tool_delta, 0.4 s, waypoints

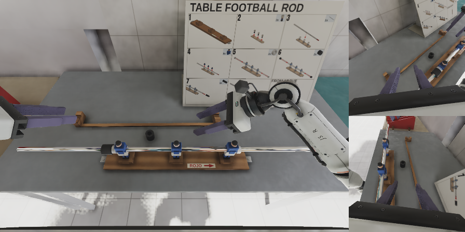R 89 440 310, -68 71 16, 23 0 97, 64. L -332 363 287, 40 71 58, 82 0 -57, 48. Base. Head 0 52. Camera 1351, 0 79 62, 100 0 0

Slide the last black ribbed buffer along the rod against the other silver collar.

R574477643537500461500 L500500500500500500500 B500500500 E500500
